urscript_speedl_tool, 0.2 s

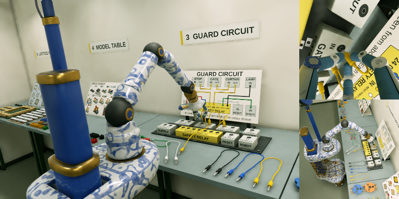R 257 487 1428, 33 85 41, 52 -53 67, 14, tips 0 -18 146, 14 4 146, -12 4 146. Base. Camera 1322, -3 24 97, 99 12 0

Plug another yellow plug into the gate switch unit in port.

speedl(in_tool([0.000, -0.003, 0.005, 0.00, 0.00, 0.00]), a=5)
rq_move(255)
set_thumb([0.000, 0.000, 0.000])
set_index([0.026, 0.003, 0.010])
set_middle([-0.029, 0.007, 0.011])
set_base([0.000, 0.000, 0.00])
